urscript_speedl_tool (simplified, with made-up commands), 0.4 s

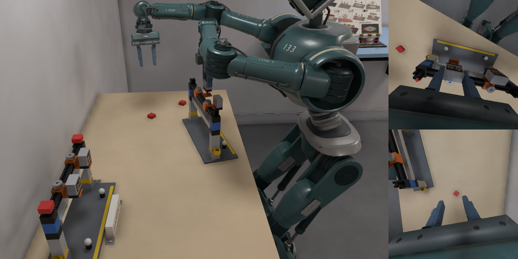R -195 477 1352, 7 97 -25, -96 0 -26, 43. L 46 516 1242, 0 100 0, 27 0 -96, 41. Base. Camera 734, -1 51 86, 100 1 0

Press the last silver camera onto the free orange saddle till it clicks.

right: speedl(in_tool([0.000, 0.000, 0.000, 0.00, 0.00, 0.00]), a=5)
right: rq_move(155)
left: speedl(in_tool([0.003, -0.002, 0.020, -0.02, 0.00, -0.03]), a=5)
left: rq_move(184)
set_base([0.000, 0.000, 0.000])
